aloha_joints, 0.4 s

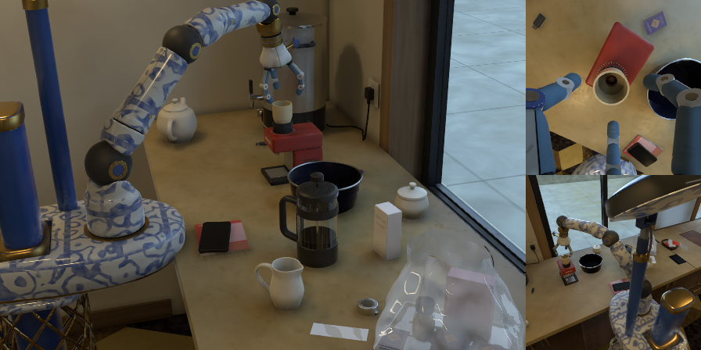R joints -23 37 19 54 -13 78 126, 574 319 275, 17 10 -98, 4 -99 -9, 85, tips 0 -52 147, 43 25 147, -43 24 146. Torso joints 580. Base. Camera 75 -1604 877, 20 89 -40, 97 -23 -4
[-0.395, 0.654, 0.332, 0.945, -0.230, 1.368, 2.203, 0.59, 0.000, -0.052, 0.147, 0.043, 0.025, 0.147, -0.043, 0.024, 0.146, 0.580, 0.000, 0.000, 0.000]

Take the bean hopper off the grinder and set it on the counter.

[-0.405, 0.697, 0.330, 0.891, -0.232, 1.396, 2.192, 0.59, 0.000, -0.050, 0.147, 0.044, 0.025, 0.147, -0.044, 0.025, 0.147, 0.580, 0.000, 0.000, 0.000]
